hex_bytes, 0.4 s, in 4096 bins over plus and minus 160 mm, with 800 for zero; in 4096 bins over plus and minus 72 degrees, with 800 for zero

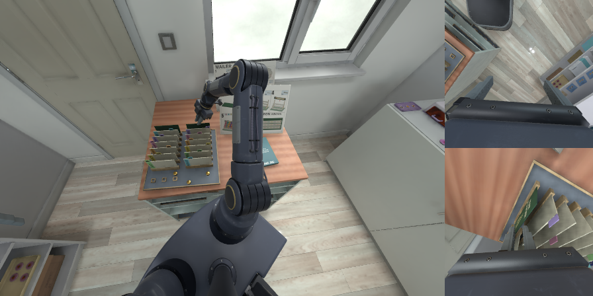R -141 631 614, -43 90 -4, 53 21 -82, 16. L -607 455 17, 0 100 0, -69 0 -72, 110. Base. Head -46 56. Camera 755, 0 83 56, 100 0 0

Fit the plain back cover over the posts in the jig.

60F6DF8528008078C9D9B800800800800800800000800800800800800
